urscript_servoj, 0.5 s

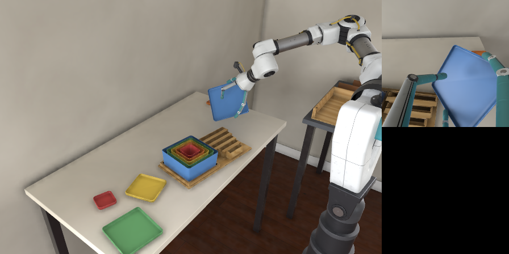R joints 116 49 -119 108 -122 53 9, 678 -192 175, 70 3 -72, -30 -90 -33, 128, tips 0 -2 198, 89 52 197, -92 54 196. Torso joints 350. Base. Camera -164 867 844, 60 -60 -53, -71 -71 1
servoj([2.0180, 0.8613, -2.0740, 1.8889, -2.1266, 0.9226, 0.1571])
rq_move(68)
set_thumb([0.000, -0.002, 0.198])
set_index([0.089, 0.052, 0.197])
set_middle([-0.092, 0.054, 0.196])
set_torso([0.350])
set_base([0.000, 0.000, 0.0000])

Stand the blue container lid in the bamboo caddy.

servoj([2.1611, 0.6482, -2.1979, 2.0012, -2.1164, 0.9861, -0.4236])
rq_move(91)
set_thumb([0.000, -0.001, 0.197])
set_index([0.065, 0.048, 0.204])
set_middle([-0.067, 0.050, 0.203])
set_torso([0.352])
